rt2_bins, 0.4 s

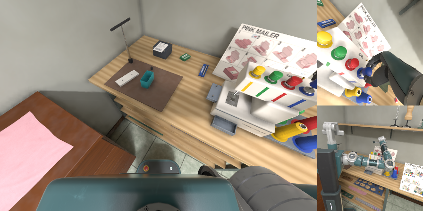R 357 -525 291, -7 -14 -99, 90 -43 0, 24, tips 16 24 124, 24 64 126, 6 64 126, -10 43 56, -22 41 51. Base. Head 0 59. Camera 119 -6 540, 52 0 -86, 0 -100 0

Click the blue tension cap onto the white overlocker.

0 128 128 120 128 128 128 231 128 128 128 128 128 128 128 128 128 128 128 128 128 128 128 128 128 128 128 128
